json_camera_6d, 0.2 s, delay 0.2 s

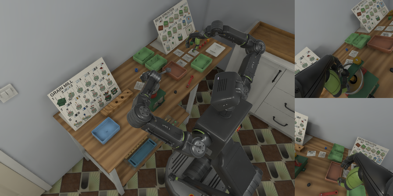R 281 -324 1426, -19 70 69, -62 -63 47, 33, tips 15 23 125, 24 71 125, 6 71 125, -10 41 66, -21 39 60. L 23 -93 1411, 11 52 85, 47 72 -51, 11, tips 17 -29 106, 18 -64 108, 7 -45 63, -10 -43 56, -22 -42 51. Base. Camera 1287, -1 -59 -81
{"right": {"position": [0.281, -0.324, 1.426], "rotation": [-0.763, 0.337, -0.552, -0.618, -0.630, 0.470], "gripper": 0.033, "thumb": [0.015, 0.023, 0.125], "index": [0.024, 0.071, 0.125], "middle": [0.006, 0.071, 0.125], "ring": [-0.010, 0.041, 0.066], "little": [-0.021, 0.039, 0.060]}, "left": {"position": [0.023, -0.093, 1.411], "rotation": [0.876, -0.454, 0.162, 0.469, 0.723, -0.508], "gripper": 0.011, "thumb": [0.017, -0.029, 0.106], "index": [0.018, -0.064, 0.108], "middle": [0.007, -0.045, 0.063], "ring": [-0.010, -0.043, 0.056], "little": [-0.022, -0.042, 0.051]}, "base": [0.000, 0.000, 0.000]}

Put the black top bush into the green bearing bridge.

{"right": {"position": [0.281, -0.324, 1.426], "rotation": [-0.763, 0.336, -0.553, -0.618, -0.630, 0.470], "gripper": 0.033, "thumb": [0.015, 0.024, 0.125], "index": [0.024, 0.070, 0.126], "middle": [0.006, 0.071, 0.125], "ring": [-0.010, 0.041, 0.065], "little": [-0.021, 0.039, 0.060]}, "left": {"position": [0.024, -0.088, 1.416], "rotation": [0.875, -0.460, 0.152, 0.469, 0.724, -0.505], "gripper": 0.000, "thumb": [0.017, -0.035, 0.103], "index": [0.019, -0.055, 0.104], "middle": [0.007, -0.045, 0.063], "ring": [-0.010, -0.043, 0.056], "little": [-0.021, -0.042, 0.051]}, "base": [0.000, 0.000, 0.000]}
